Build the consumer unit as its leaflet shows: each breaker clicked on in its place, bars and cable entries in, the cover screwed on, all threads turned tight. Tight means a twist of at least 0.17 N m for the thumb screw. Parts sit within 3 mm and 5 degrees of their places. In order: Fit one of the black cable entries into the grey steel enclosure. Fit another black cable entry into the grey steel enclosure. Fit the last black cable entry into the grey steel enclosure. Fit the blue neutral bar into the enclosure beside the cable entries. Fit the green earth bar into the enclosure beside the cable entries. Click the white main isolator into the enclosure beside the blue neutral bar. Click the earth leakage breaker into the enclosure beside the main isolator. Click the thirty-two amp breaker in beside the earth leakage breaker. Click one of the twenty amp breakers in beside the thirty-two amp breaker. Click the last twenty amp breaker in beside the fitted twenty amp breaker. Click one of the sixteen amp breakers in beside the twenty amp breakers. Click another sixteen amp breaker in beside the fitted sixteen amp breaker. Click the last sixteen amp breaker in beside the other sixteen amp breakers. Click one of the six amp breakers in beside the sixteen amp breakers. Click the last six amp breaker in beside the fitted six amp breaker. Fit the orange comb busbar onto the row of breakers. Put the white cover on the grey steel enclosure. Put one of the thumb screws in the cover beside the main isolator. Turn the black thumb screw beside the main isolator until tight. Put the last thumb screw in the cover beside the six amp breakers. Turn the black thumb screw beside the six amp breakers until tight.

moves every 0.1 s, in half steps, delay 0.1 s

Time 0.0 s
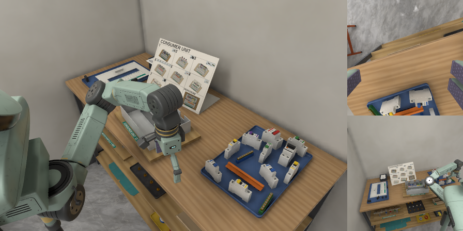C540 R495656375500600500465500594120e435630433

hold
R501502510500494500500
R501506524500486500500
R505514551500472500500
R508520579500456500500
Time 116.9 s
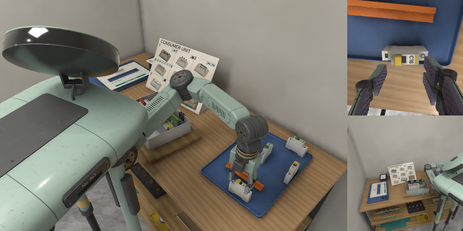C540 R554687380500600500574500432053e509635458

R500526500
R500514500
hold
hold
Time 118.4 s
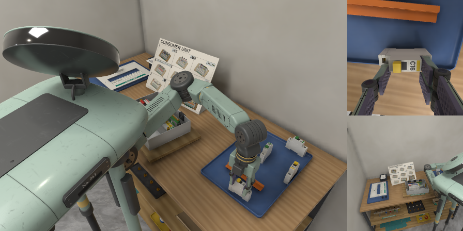C540 R554689380500600500574500432044e509637458

R469414531500494500500
R448424555500480500500e440470538
R428444575500464502500e415480557
R419470584500460502500e401488564
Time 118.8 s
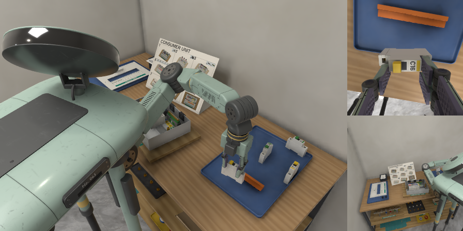C540 R545673389501600500581499441044e500630463

R414484587500462502500e391498563
R410488593500462502500e379508562
R412490591502462502500e378512551
R412490591502462502500e373516543
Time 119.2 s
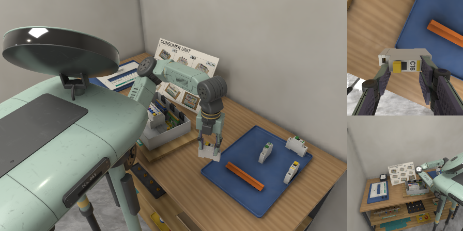C540 R527669409501600499594499466044e476630477

R410490591500462504500e368524534
R410490591500462504500e367528522
R410490593502462502500e343510502
R410488593502462502500e331496478
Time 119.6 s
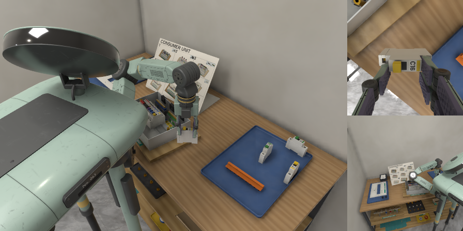C540 R508666428501600500600499494044e448635485

R410488591500462502500e337498461
R414490589500462502500e347496444
R414490589502462502500e355486424
R412488591502462500500e372490418
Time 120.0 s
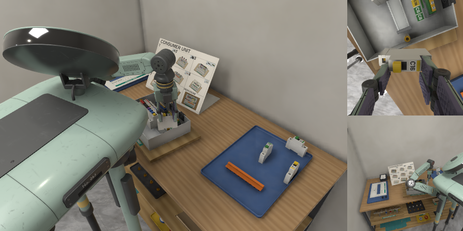C540 R489664448500600499597500522044e412635477

R410488591502462500500e389490412
R410490593500462500500e410496418
R412488593500462502500e428486418
R416488588502464502500e449488432
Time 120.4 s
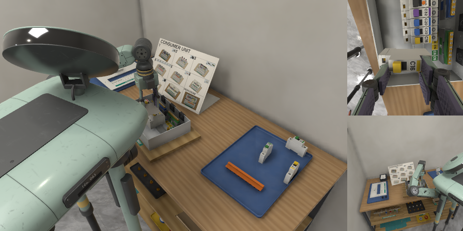C540 R469661468501600499587500549044e387633459

R421490582502466502500
R439494564502476500500
R462496540502484500500
R482498520
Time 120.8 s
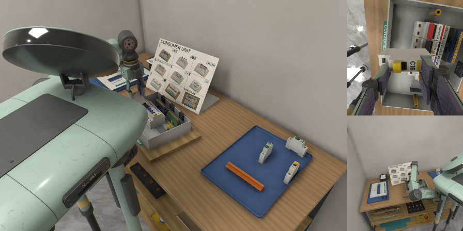C540 R454660483501600500575500566044e379633449

hold
hold
R500500500
B500499499
B499495493
